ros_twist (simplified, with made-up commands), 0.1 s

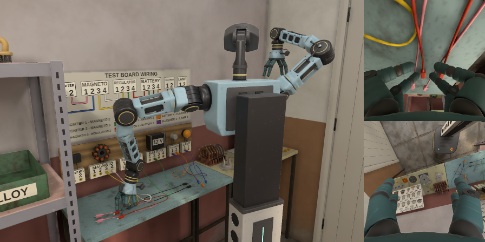R 266 -392 625, 0 0 -100, 0 100 0, 112, tips 19 -66 131, 19 66 131, -19 66 131, -19 -66 131. L 198 528 14, -11 33 -94, -95 -32 0, 29, tips 19 23 109, 19 -23 109, -19 -18 132, -19 18 131. Base. Camera -946 686 692, 90 -37 -22, -38 -93 -1

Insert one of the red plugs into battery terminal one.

right_twist: {linear: {x: 0.000, y: 0.000, z: 0.000}, angular: {x: 0.00, y: 0.00, z: 0.00}}
right_gripper: {position: 0.112}
right_thumb: {thumb_x: 0.000, thumb_y: 0.000, thumb_z: 0.000}
right_index: {index_x: 0.000, index_y: 0.000, index_z: 0.000}
right_middle: {middle_x: 0.000, middle_y: 0.000, middle_z: 0.000}
right_ring: {ring_x: 0.000, ring_y: 0.000, ring_z: 0.000}
left_twist: {linear: {x: 0.000, y: 0.000, z: 0.000}, angular: {x: 0.00, y: 0.00, z: 0.00}}
left_gripper: {position: 0.030}
left_thumb: {thumb_x: 0.000, thumb_y: 0.000, thumb_z: 0.000}
left_index: {index_x: 0.000, index_y: 0.000, index_z: 0.000}
left_middle: {middle_x: 0.000, middle_y: 0.000, middle_z: 0.000}
left_ring: {ring_x: 0.000, ring_y: 0.000, ring_z: 0.000}
cmd_vel: {linear: {x: 0.000, y: 0.000}, angular: {z: 0.00}}
